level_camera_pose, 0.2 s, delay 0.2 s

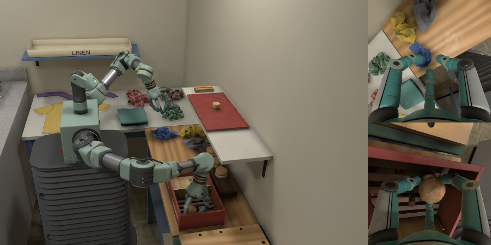R 79 1107 1190, -18 96 -23, -98 -15 14, 54, tips 0 -29 145, 31 17 146, -36 21 146. L -87 925 1807, 37 93 4, 12 0 -99, 32, tips 0 24 146, 21 -12 146, -20 -12 146. Base. Camera 1156, 2 49 87, 100 -4 0
R520777548482596477402485514054t500500500i500500500m500500500 L478731702537593504512500401032t500500500i500500500m500500500 B500500500

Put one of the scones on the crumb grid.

R520777547482596477402485515064t500492500i505503500m495503500
